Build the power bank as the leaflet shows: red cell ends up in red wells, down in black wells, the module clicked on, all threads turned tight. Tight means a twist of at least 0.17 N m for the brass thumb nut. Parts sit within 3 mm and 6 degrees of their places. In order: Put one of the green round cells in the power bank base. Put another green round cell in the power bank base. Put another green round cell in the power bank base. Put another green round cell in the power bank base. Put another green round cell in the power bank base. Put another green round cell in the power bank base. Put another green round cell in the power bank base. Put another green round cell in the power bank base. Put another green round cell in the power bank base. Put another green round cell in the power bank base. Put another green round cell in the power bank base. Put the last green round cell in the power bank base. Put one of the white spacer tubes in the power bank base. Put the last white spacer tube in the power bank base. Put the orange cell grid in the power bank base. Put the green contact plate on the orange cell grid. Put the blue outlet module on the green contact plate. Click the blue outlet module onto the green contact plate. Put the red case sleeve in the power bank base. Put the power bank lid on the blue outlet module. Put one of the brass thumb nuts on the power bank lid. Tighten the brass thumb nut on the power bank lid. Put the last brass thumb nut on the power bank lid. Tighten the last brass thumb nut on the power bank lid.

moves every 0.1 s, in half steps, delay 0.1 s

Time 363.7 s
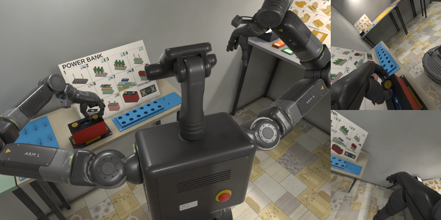C543 R565604442500600500473500596096t515488623i521606624m504606625r487607622l472604602e632606409 L420663422500600500414501449025t515473624i524433625m506434625r490459566l479461559e379617338

L501500498t500496500i500504500m500505500
Lt500501500i500504500m500504500
Li500505500m500501500
Lt502484495i499507498m500507497r500500499l500500499
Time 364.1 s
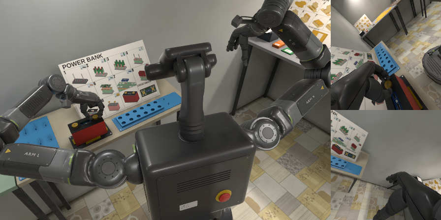C543 R565604442500600500473500596096t515488623i521606624m504606625r487607622l472604602e632606409 L420663422501600500414501449020t515473624i524438626m506438625r490459566l479461559e379617338

Lt504465486i497515494m500515492r500500497l500500498
Lt505458479i496519491m499519489l501500497
Lt503466485i497515493m499516492r500500497
Lt503468486i498515494r500500497l501499498
Lt504465483i498518492m501517492l500500498
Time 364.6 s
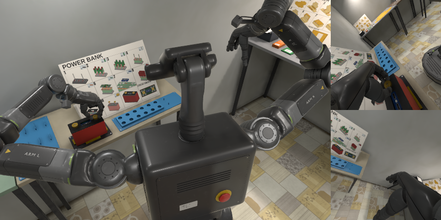C543 R565604442500600500473500596096t515488623i521606624m504606625r487607622l472604602e632606409 L420664422500600500414501449015t515469623i523438625m504439624r490460562l479461556e379617338

L502498501500502500500t503465484i498518493r500500497l500500498
L502498501500514500500t503467485i498516494m500516493l500500498
L502496501500528500500t503466484i497517493m500516492r500500497l500499498
L503498500500526500500t502464483l500499498
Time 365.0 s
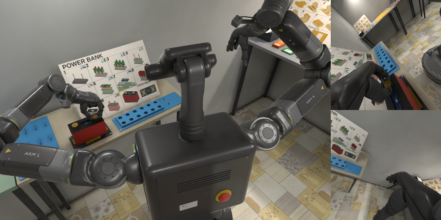C543 R565604442500600500473500596096t515488623i521606624m504606625r487607622l472604602e632606409 L420663422501600500411501453015t517469624i525439625m505440624r491460559l479460554e379617340

L503498500
Lt500465484r499499499l500499499
hold
Lt499467484m502514493l500499499
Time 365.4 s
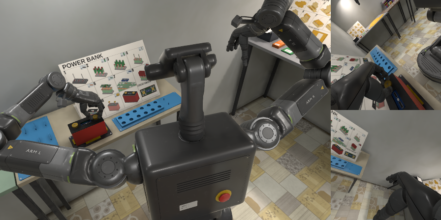C543 R565604442500600500473500596096t515488623i521606624m504606625r487607622l472604602e632606409 L420663422501600500408501461014t518469624i523438625m503440624r490459557l478459552e380616341

L503498500500508500500t499468485i498517493m502513493r500499499
L503498500500524500500
L500498500500530500500t498468485i498516494m500514493r500499499
hold
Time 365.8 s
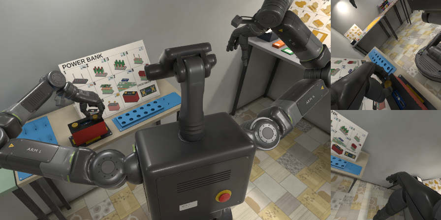C543 R565604442500600500473500596096t515488623i521606624m504606625r487607622l472604602e632606409 L420663422501600500404501472015t518469624i524439625m506440624r490458556l478458551e380616344

hold
Lt496468486i497516494m500513494r500499499
hold
L503498500500504500500
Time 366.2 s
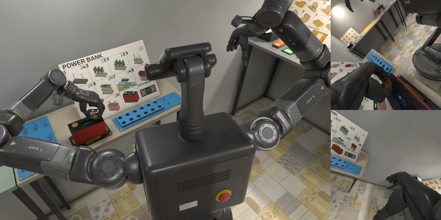C543 R565604442500600500473500596096t515488623i521606624m504606625r487607622l472604602e632606409 L420663423501600500403501475014t512468623i524438625m506440624r490457556l478458551e380616345

L502498497500516500500t503472488
L502496497502528501500t506474490i498515494m499511495
L502498497500526500500t506475490
L502498497500514500500t505476490i498515494m500509495
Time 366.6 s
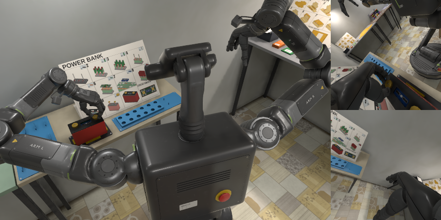C543 R565605442500600500473500596096t515488623i521606624m504606625r487607622l472604602e632606409 L420663423501600500401501488013t512468623i524438625m505441624r490457556l478458551e381616348

Lm500508496
hold
Lt504472488i497516493m499509495
L501498496500508500500t505470487i497517493m500510495
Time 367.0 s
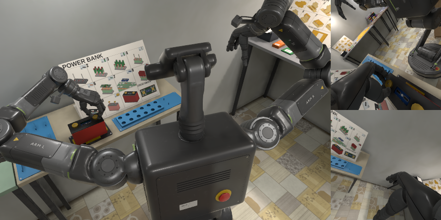C543 R565604442500600500473500596096t515488623i521606624m504606625r487607622l472604602e632606409 L420663423501600501401501490013t512468623i524438625m506442624r490457556l478458551e381616349

L501498496500522500500t505467485i497520492m500513494e504492521
L502498497500528500500t506465484i497522492m500514494
L501498496500520500500
Lt504466485i495521492m499513494
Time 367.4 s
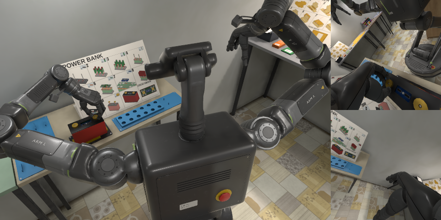C543 R565605442500600500473500596096t515488623i521606624m504606625r487607622l472604602e632606409 L421663423501600501400501503013t514468623i527438625m507442624r490457556l478458551e382615352

Lt504470488i495517494m499510495
Lt503475491i495515495m499508497
L500500497499502502500t503480493i497512496m499506497
L500500497499516502500t503483494i497511496m500505498
L500500497500528500500t503485495i498510497m500504498
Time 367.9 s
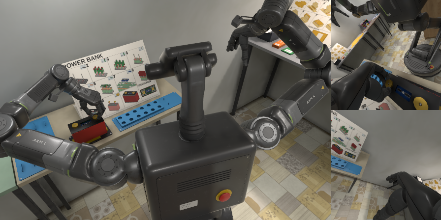C543 R565605442500600500473500596096t515488623i521606624m504606625r487607622l472604602e632606409 L420663423501600501400500506014t513468624i524437626m506442625r490457556l478458551e382615353

L501500496500524500500i498513495
L501500496500512500500t502480493i498516494m500506497
Lt502475491i497518494m499508497
Lt502471488i497519493m499509496
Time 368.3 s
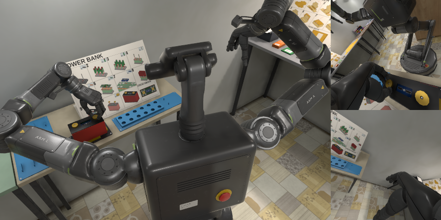C543 R565605442500600500473500596096t515488623i521606624m504606625r487607622l472604602e632606409 L421663423501600501402501519014t516469624i524437625m506442624r490457556l478458551e383615356

Lt502470488
Lt501483495i498511497m500504498
Lt500499500i500501500m501500500
Lt500501500i500499500m501499500
Lt500501500i500498500m500498500
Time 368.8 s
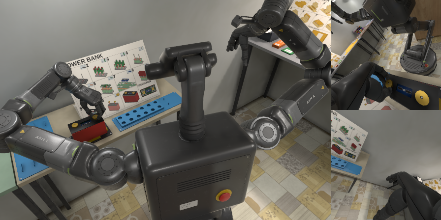C543 R565605442500600500473500596096t515488623i521606624m504606625r487607622l472604602e632606409 L421663423501600501402501519017t515471624i524436626m506442625r490457556l478458551e383615356

Lt500501500i500498500m500497500
Lt500502500i500497500m500497500
Lt500507499i500494499m500489500r500501502l500501502
L500498497t500508499m500487500r500502506l500502505
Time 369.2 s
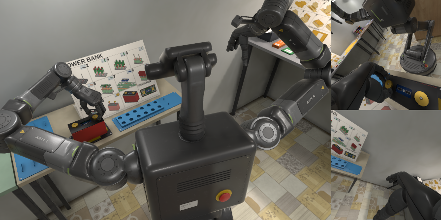C543 R565604442500600500473500596096t515488623i521606624m504606625r487607622l472604602e632606409 L421663423501600501402501519024t515474624i524432626m506437625r490457556l478459551e383615356

Lt500507500i500497500m500491501r500501504l500501504
Lt500501500m500497500r500502504
Lm500501500r500501505l501501503
hold
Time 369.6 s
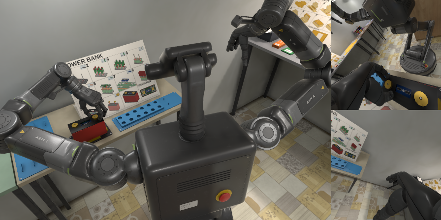C543 R565605442500600500473500596096t515488623i521606624m504606625r487607622l472604602e632606409 L420663422501600501402501519035t515479624i524429626m506428625r490460562l478460556e383615356

Lt500499501r500499503l501501503
Lr500500502
L500498497500496500500r500500501l500500502
Re500502500 L500498497499462502500t500499500l500500501e492498467
L500498497499422502500
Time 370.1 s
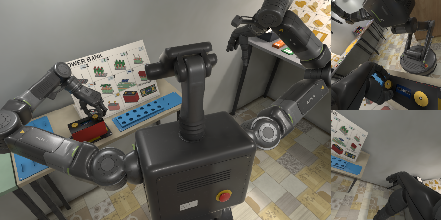C543 R565605442500600500473500596096t515488623i521606624m504606625r487607622l472604602e632606409 L420663423501600500401501516034t515478625i524429626m506429625r490460566l479461559e382614354

L498498496500398500500
L498498496501390498500e487516405
L500498497501394498500
L501498498501398498500
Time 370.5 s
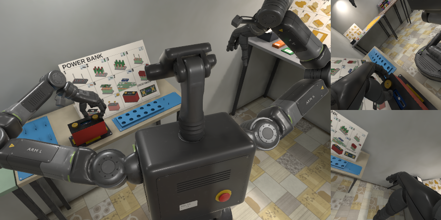C543 R565604442500600500473500596096t515488623i521606624m504606625r487607622l472604602e632606409 L420663422500600500414500450033t515477625i524430626m506429625r490460566l479461559e379617336

L501498498501426498500
hold
L503498500500490500500
hold
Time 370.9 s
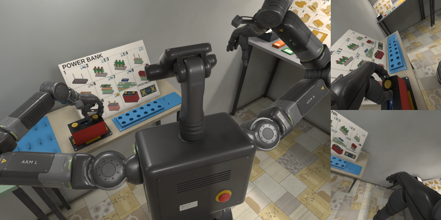C543 R565604442500600500473500596096t515488623i521606624m504606625r487607622l472604602e632606409 L420663422501600501441501419033t515477625i524430626m506429625r490460566l479461559e379619331

hold
hold
L498498499t500495500i500505500m500503501
Lt500490500i500510500m500509501
Lt500496500i500504500m500503500
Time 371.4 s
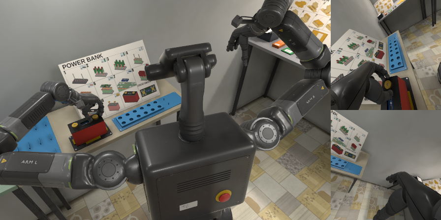C543 R565604442500600500473500596096t515488623i521606624m504606625r487607622l472604602e632606409 L420663422500600501441501419029t515475625i524432626m506431625r490460566l479461559e379619331

Lt502484496i499508498m500508497r500500499l500500499
Lt504468486i497515494m500514493r500500497l501500497
Lt507454474i496524490m499521489
Lt507456474i496524489r500500497l501499497
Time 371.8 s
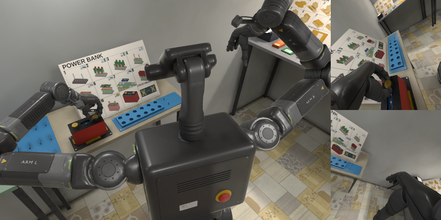C543 R565604442500600500473500596096t515488623i521606624m504606625r487607622l472604602e632606409 L420663422500600501441501419016t514468624i524437625m506438624r490460564l479461558e379619330

Lt508456475i496526489m499520490r500500497l501500497
Ll500500498
Lt509457475r500500497l500500498
Lt508459477i494523490m500517491r500500497l500500498
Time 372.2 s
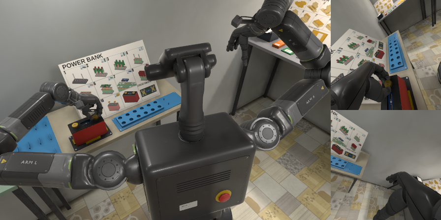C543 R565604442500600500473500596096t515488623i521606624m504606625r487607622l472604602e632606409 L420663422500600501441501419013t514467623i527438625m505439623r491460561l479461555e379619331

Lt507463481i493520492m500514493l500499498
L504498498500506500500t507467485i493518493m500512495r500499498l500499498
L504498498500520500500t506470486i494517493m500510495
L504498498500530500500t506472488i496517494m500510496r499499499l500499499
